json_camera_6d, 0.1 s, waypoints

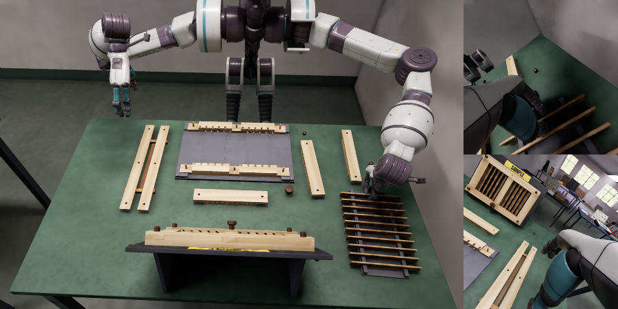R -375 -202 1188, 0 65 76, -3 76 -65, 119, tips 21 -14 152, 30 130 154, 6 130 155. L 526 150 1221, -1 78 62, -9 62 -78, 9, tips 21 -43 153, 34 -73 155, 9 -73 155. Base. Camera 1055, 0 -65 -76
{"right": {"position": [-0.375, -0.202, 1.188], "rotation": [0.999, 0.027, -0.019, -0.033, 0.762, -0.647], "gripper": 0.119, "thumb": [0.021, -0.014, 0.152], "index": [0.030, 0.130, 0.154], "middle": [0.006, 0.130, 0.155]}, "left": {"position": [0.526, 0.150, 1.221], "rotation": [0.996, 0.061, -0.066, -0.090, 0.621, -0.779], "gripper": 0.009, "thumb": [0.021, -0.043, 0.153], "index": [0.034, -0.073, 0.155], "middle": [0.009, -0.073, 0.155]}, "base": [0.000, 0.000, 0.000]}

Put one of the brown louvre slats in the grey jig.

{"right": {"position": [-0.374, -0.202, 1.187], "rotation": [0.999, 0.023, -0.022, -0.032, 0.763, -0.645], "gripper": 0.119, "thumb": [0.021, -0.013, 0.152], "index": [0.030, 0.130, 0.154], "middle": [0.006, 0.130, 0.155]}, "left": {"position": [0.526, 0.150, 1.221], "rotation": [0.996, 0.066, -0.060, -0.088, 0.617, -0.782], "gripper": 0.009, "thumb": [0.021, -0.043, 0.153], "index": [0.034, -0.073, 0.155], "middle": [0.009, -0.072, 0.155]}, "base": [0.000, 0.000, 0.000]}
